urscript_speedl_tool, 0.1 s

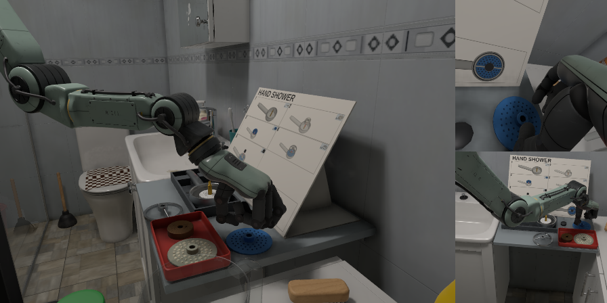R 35 311 530, 5 100 -1, 94 -5 -35, 22, tips 22 26 128, 23 82 130, 8 52 89, -13 48 79. Base. Camera 342, -1 28 96, 100 2 0

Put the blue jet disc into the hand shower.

speedl(in_tool([-0.002, 0.000, 0.011, 0.00, 0.00, 0.00]), a=5)
rq_move(214)
set_thumb([0.000, 0.000, 0.000])
set_index([0.000, 0.000, 0.000])
set_middle([0.000, 0.000, 0.000])
set_ring([0.000, 0.000, 0.000])
set_base([0.000, 0.000, 0.00])
